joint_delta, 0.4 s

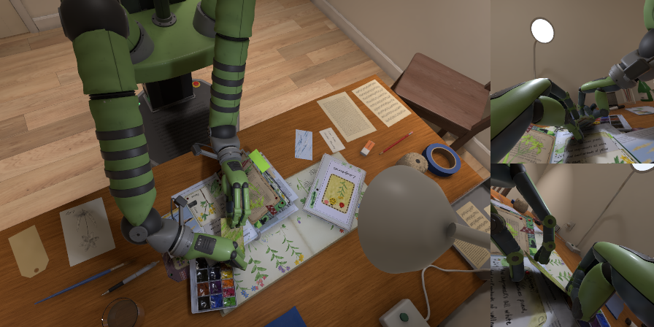R joints -10 61 -35 77 -73 -53 46, 843 -184 29, 39 30 -87, 60 64 49, 0, tips 22 48 91, 15 41 144, 7 34 81. L joints -38 69 -15 98 18 -68 11, 754 -147 56, 72 -41 -56, -65 -13 -75, 20, tips 15 -20 147, 23 -56 144, 6 -54 144. Torso joints 363. Camera 918 -281 734, -37 32 -87, 50 86 10

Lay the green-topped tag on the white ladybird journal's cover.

Rt500500500i501499499m500500500 L500502500499500499500495t500496500i500502499m500501499
